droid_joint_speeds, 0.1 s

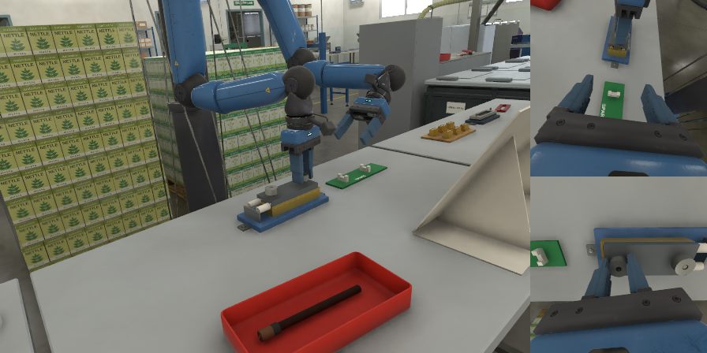R joints 5 -11 110 0 -99 -169, 367 -240 72, 0 0 -100, -27 -96 0, 29. L joints -14 17 70 53 -98 81, 445 -60 129, -36 -73 -59, -90 44 0, 80. Torso joints 841. Base. Camera 667 -1016 390, -43 83 -35, 90 43 -8

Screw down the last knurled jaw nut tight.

[0.00, -0.03, 0.04, 0.00, 0.03, 1.05, 0.79, 0.00, 0.00, 0.00, 0.00, 0.00, 0.00, 0.15, 0.001, 0.000, 0.000, 0.00]
